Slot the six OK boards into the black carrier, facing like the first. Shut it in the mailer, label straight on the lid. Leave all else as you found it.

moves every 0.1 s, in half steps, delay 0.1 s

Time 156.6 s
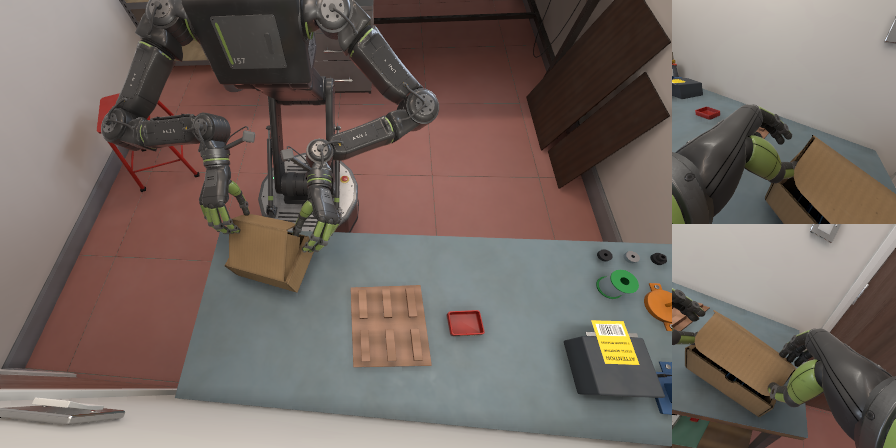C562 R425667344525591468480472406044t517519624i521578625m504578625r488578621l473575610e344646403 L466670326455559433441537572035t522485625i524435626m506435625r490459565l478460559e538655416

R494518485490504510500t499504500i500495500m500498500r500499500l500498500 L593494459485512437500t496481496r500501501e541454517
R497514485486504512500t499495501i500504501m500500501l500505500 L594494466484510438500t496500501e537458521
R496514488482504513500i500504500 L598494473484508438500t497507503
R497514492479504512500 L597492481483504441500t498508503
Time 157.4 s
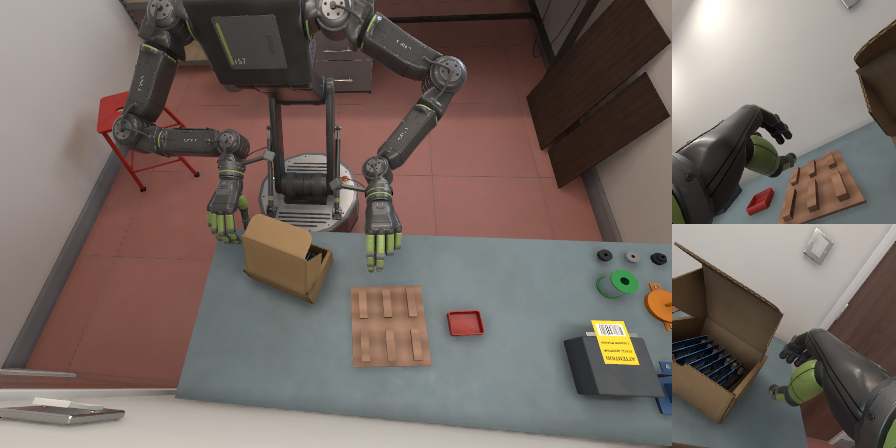C562 R424675340508584446482448416045t515517625i521576625m504577626r488577621l472579610e348651403 L506668313499562422498578562022t515471624i524435626m506435625r490460566l479460559e552640425

R499514508488502504500 L501498502
L497498502500500500500
R500500503498500501500
R498498501
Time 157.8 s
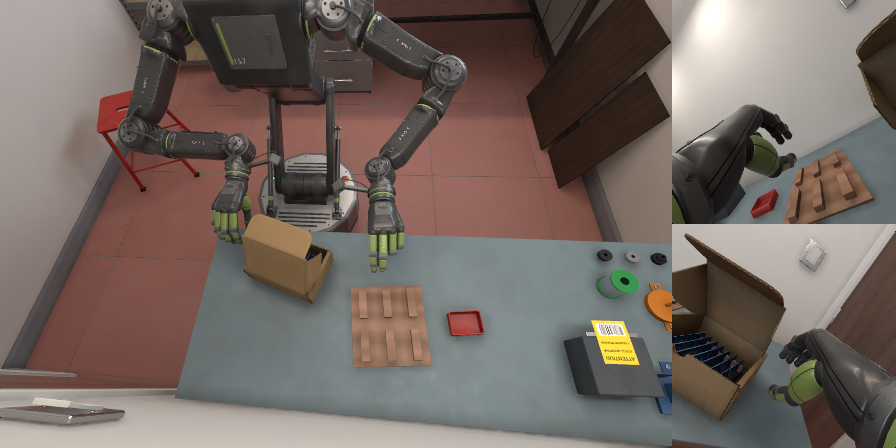C562 R424678340505580441482442420045t515517625i521576625m504577626r488577621l472579610e349654405 L507668313500562421500579562022t515472624i524435626m506435625r490460566l479460559e553640425

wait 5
R497498502 L497496502
hold
hold
L498496501
hold
R500498503502500499500t500495499i500505500m500505499r500505500l500505500
R502498506510502500500t500492499i500509500m500509499r500509500l501505500
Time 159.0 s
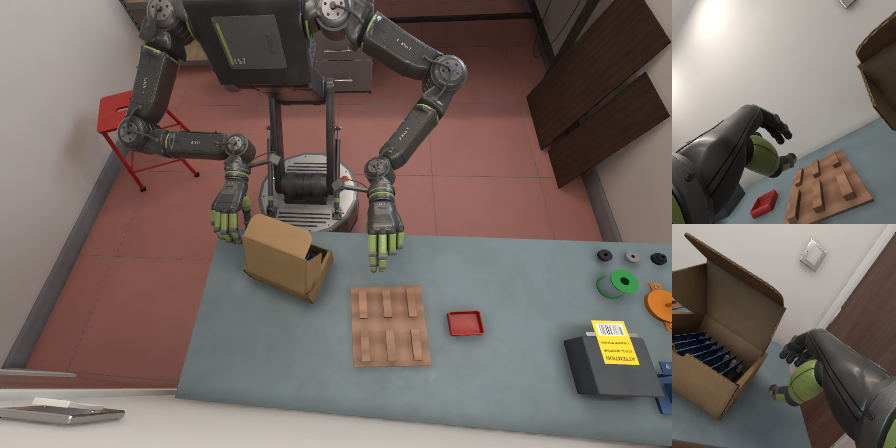C562 R423678340505580441482442420045t515516625i521577625m504577626r488577621l472580610e349654405 L507668313500562421500579562022t515472624i524435626m506435625r490460566l479460559e553640425

R504496509518502502500t500493500m500508500l501504500e511486488
R507496510526504502500l500503500
R509496513533504502500l499503500
R509502516534504500500
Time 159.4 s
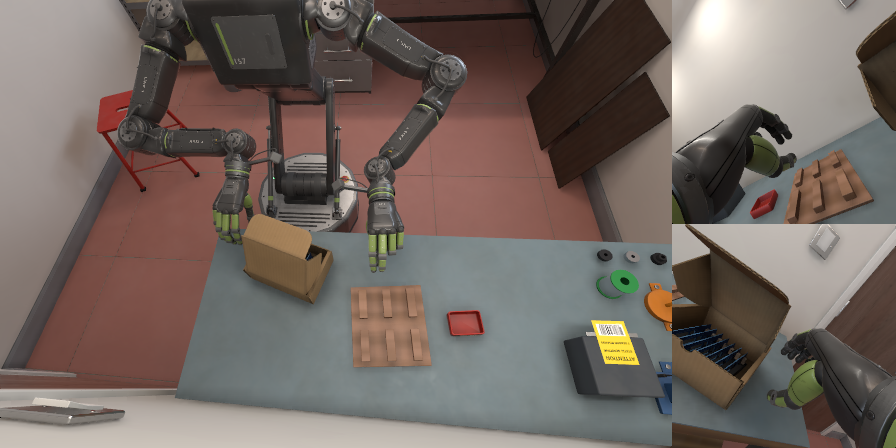C562 R425679343503589454481456412062t515509625i521585625m504585625r488586621l473586610e351652403 L507668313500562421500579562022t515472624i524435626m506435625r490460566l479460559e553640425

R506506515535502498500
R503512515527502496500
R502516513515500497500
R500518510509500499500
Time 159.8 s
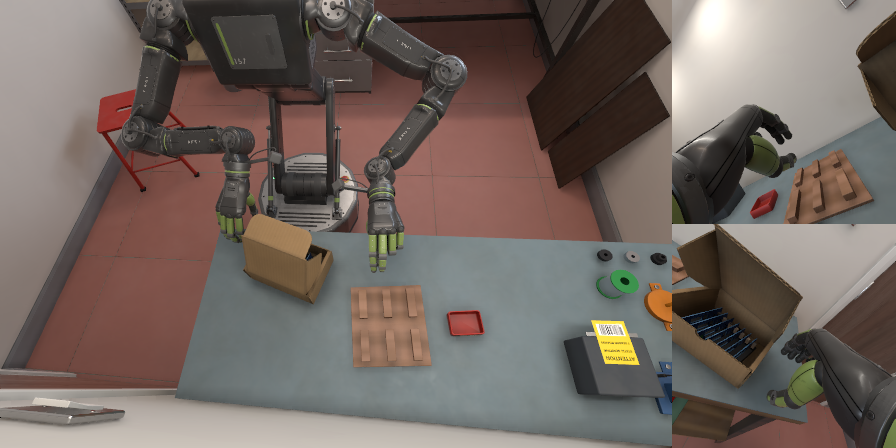C562 R426681346504597475479476405062t515508625i521585625m504585625r488586621l472588610e355651401 L507668313500562421500579562022t515472624i524435626m506435625r490460566l479460559e553640425

R498514504
R500510503e500498500
R500508503
R497504502
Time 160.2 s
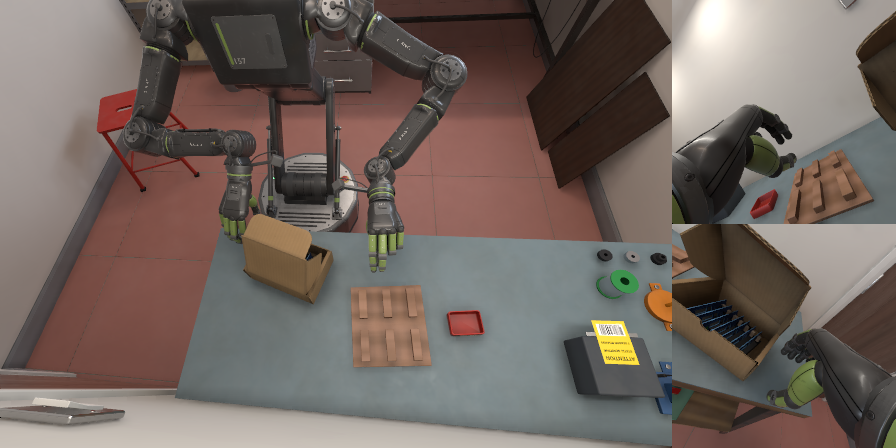C562 R427684347504597478479479404062t515508625i521585625m504585625r488586621l472588610e355652402 L507668313500562421500579562022t515472624i524435626m506435625r490460566l479460559e553639425

R497502502
hold
R498498501
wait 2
R498500501
R498502501
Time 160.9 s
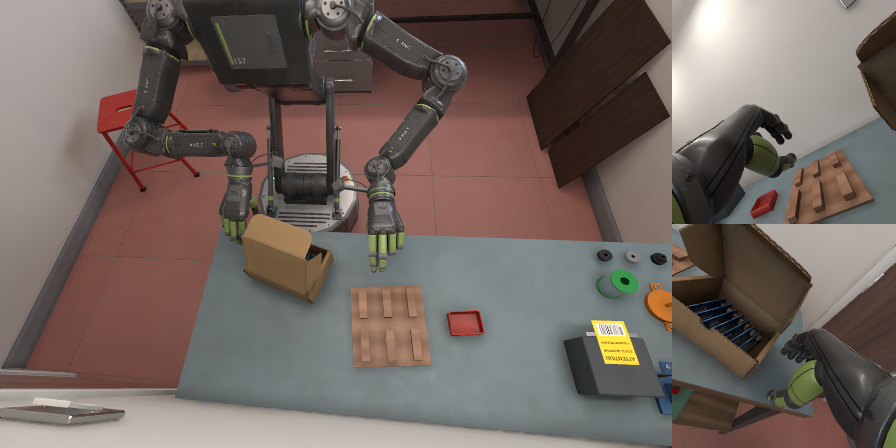C562 R426685347504597478479479404062t515508625i521585625m504585625r488586621l472588610e355652402 L507668313500562421500579562022t515472624i524435626m506435625r490460566l479460559e553639425

hold
R500500503
hold
hold
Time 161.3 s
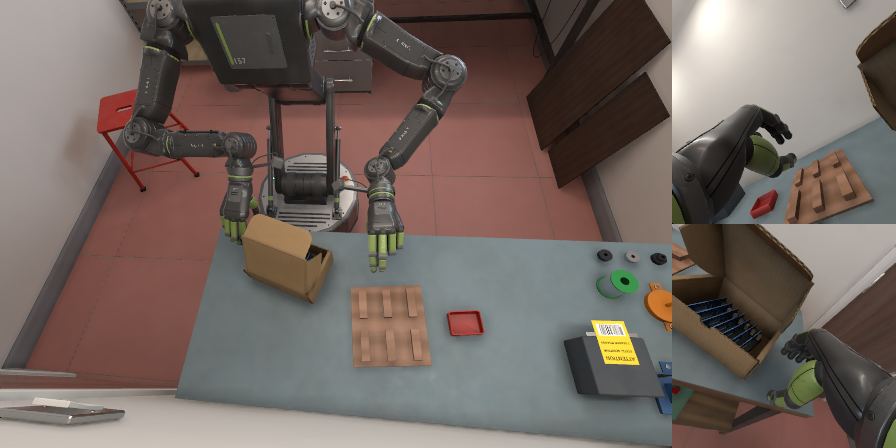C562 R427686347504597478479479404062t515508625i521585625m504585625r488586621l472588610e355653402 L507668313500562421500579562022t515472624i524435626m506435625r490460566l479460559e553639425

hold
R475490493501510487500t500511500i500488500m500488500r500488500l500489500 L500484497501492512500t500504500i500496500m500496500
R451482483503520476500 L501470492501484526500
R426474474504530463500t500511500i500488500m500488500r500488500l500491499 L502460489502478538500
R405466469503538456500t500505500i500495500r500495500l500498499e432502533 L505458489503472547500e491496480
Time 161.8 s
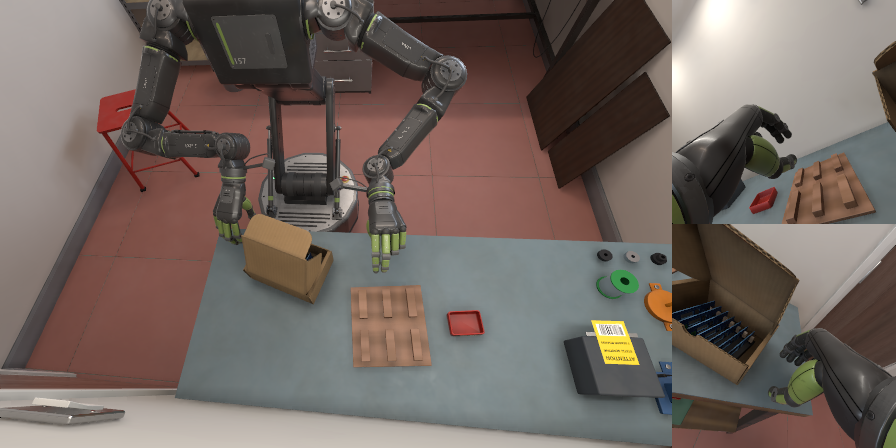C562 R422684345511597478470482406045t515516625i521576625m504576626r488577622l472578610e351654404 L507665312498562422489578562028t515474624i524432626m506432625r490460566l479460559e552640424

R389462467501542456500t500503500i500496500m500496500r500496500l500496500e428498536 L508464494508472550500
R385460471499540460500t500504500e429498542 L508472501512474552500
R383460479496538463500t501504499i500498500e433496547 L507482510518476553500
R379458484493538469500t500501500i501500500e434492549 L503488515521480554500
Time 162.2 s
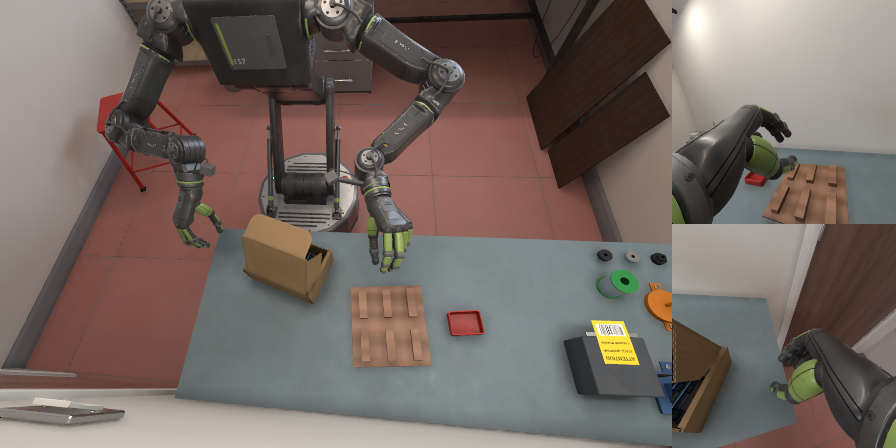C562 R400676338535589472441498420033t515522625i521570625m504570625r488570622l472573609e335654412 L509658310490565425449562560030t515475624i524431626m506431625r490460566l479460559e550639420

R379458492491536472500t500501500e438488551 L498496521522484553500
R380456496490534475500e442486553 L492500527525486553500
R384454501490532478500e446482552 L487500534528490551500
R389456505488530479500e449480553 L482502537528496551500
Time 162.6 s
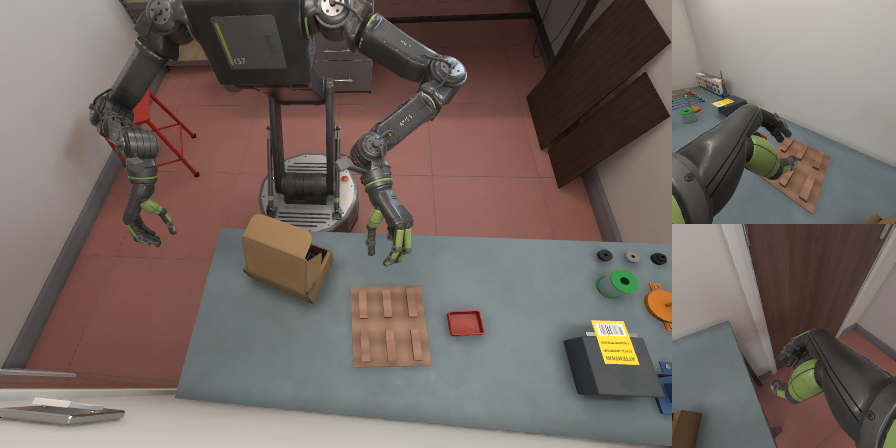C562 R374667335544578456422509439031t515524625i522570625m504570625r488570621l472572609e321651424 L508657315472570434423524558030t515475624i524431626m506431625r490460566l479460559e551636420

R406460509489524484500 L485502535525500543500
R434468510491518491500 L488502528519502531500
R465482505495510496500 L493500517510500518500
R488494501
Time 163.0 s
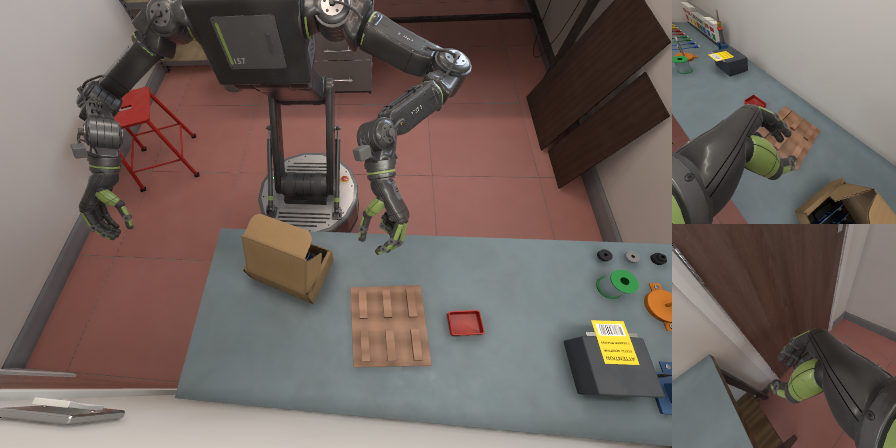C562 R354658335543569442413515453030t515524625i522570625m504570625r488570621l472572609e312647434 L504658322451569446420488558030t515475624i524431626m506431625r490460566l479460559e553634423

hold
hold
hold
hold
